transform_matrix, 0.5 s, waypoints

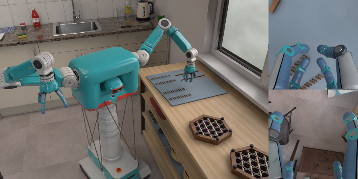R 303 -446 344, 0 0 -100, 83 56 0, 126, tips 0 -73 123, 72 0 123, 0 72 123, -72 0 123. L 228 604 71, 1 0 -100, 34 94 0, 24, tips 0 19 123, 19 0 123, 0 -19 123, -19 0 123. Base. Camera 1308 -701 974, -70 51 -51, 60 80 -3
right matrix: -0.564 0.826 -0.003 0.303 0.826 0.564 -0.001 -0.446 0.001 -0.003 -1.000 0.344; gripper: 0.126; thumb: 0.000 -0.073 0.123; index: 0.072 0.000 0.123; middle: 0.000 0.072 0.123; ring: -0.072 0.000 0.123
left matrix: -0.942 0.336 0.010 0.228 0.336 0.942 -0.004 0.604 -0.011 0.000 -1.000 0.071; gripper: 0.024; thumb: 0.000 0.019 0.123; index: 0.019 0.000 0.123; middle: 0.000 -0.019 0.123; ring: -0.019 0.000 0.123
base: 0.000 0.000 0.000

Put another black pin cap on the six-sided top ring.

right matrix: -0.564 0.826 -0.002 0.303 0.826 0.564 0.000 -0.446 0.001 -0.002 -1.000 0.344
left matrix: -0.998 -0.060 0.008 0.081 -0.060 0.998 0.005 0.743 -0.008 0.005 -1.000 0.071; thumb: 0.000 0.018 0.123
